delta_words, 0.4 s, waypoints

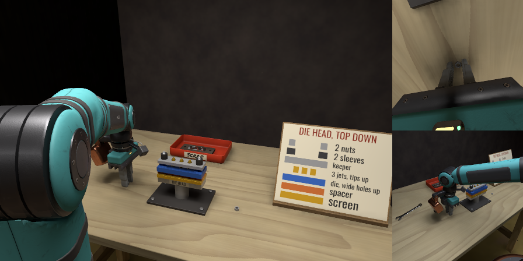R -229 506 801, 1 100 1, -31 1 -95, 20. Base. Camera 519, 0 38 93, 100 0 0

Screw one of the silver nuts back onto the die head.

R up 12 tipaway 0 close 20 B500500500
